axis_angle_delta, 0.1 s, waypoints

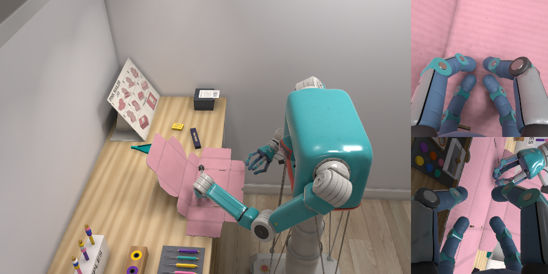R 253 -151 907, 72 58 -38, 65 -39 65, 40, tips 0 -26 124, 26 0 123, 0 27 124, -27 0 123. L 477 -45 870, 8 -57 -82, -63 -66 40, 16, tips 0 15 123, 15 0 123, 0 -14 123, -15 0 123. Base. Camera 366 1164 2196, 5 -77 -64, -100 -3 -5

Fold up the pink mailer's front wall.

right position: 0.0 0.0 0.0; gripper: 4.0; thumb: 0.0 0.0 0.0; index: 0.0 0.0 0.0; middle: 0.0 0.0 0.0; ring: -0.1 0.0 0.0
left position: 0.0 0.0 -0.3; rotation: -0.25 -0.13 0.96 0.3; gripper: 1.6; thumb: 0.0 0.0 -0.1; index: 0.1 0.0 0.0; middle: 0.0 -0.1 0.0; ring: 0.0 0.0 0.0
base: 0.0 0.0 0.0
